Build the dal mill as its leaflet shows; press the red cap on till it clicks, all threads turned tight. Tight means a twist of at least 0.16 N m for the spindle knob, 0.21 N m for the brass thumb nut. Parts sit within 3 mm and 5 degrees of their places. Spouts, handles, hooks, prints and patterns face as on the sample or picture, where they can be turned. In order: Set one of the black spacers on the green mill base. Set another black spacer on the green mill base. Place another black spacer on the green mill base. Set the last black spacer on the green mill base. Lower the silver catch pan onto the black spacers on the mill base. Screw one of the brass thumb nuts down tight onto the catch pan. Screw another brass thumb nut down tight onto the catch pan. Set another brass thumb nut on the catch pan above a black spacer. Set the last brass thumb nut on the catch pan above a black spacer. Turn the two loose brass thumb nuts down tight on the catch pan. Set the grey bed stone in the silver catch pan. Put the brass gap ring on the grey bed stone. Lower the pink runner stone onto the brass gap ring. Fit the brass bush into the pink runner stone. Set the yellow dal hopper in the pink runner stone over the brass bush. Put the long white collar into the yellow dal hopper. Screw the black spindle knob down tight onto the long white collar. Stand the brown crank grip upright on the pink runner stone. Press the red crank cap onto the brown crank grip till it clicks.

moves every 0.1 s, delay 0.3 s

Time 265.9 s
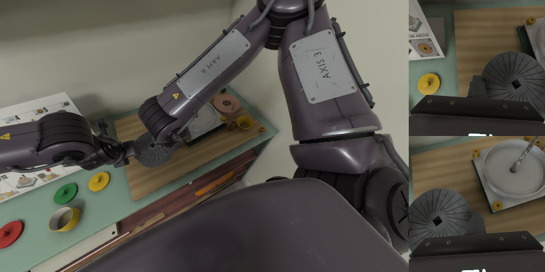C554 R473615331485587547595499532000e538513324 L432615317485587547595500531000e387524247 E475554

R509464516500503503500 L528463531502507498500
R509465517500503504500 L529464531502507497500
R511467519500503504500 L531467532503507497500
R513470521501503503500 L533470535503507498500
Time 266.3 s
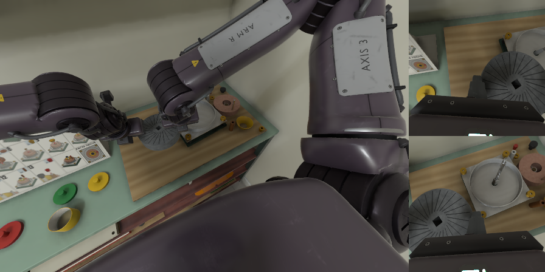C554 R481601340488587548597499524000e552507322 L439602329488587547597500524000e393517252 E475554

R514476523501504503500 L535475537502508498500
R514481525501504503500 L536480537502508497500
R515486527501503503500e519504497 L537486538502507497500
R515491527501503503500e517505498 L537490538502507497500
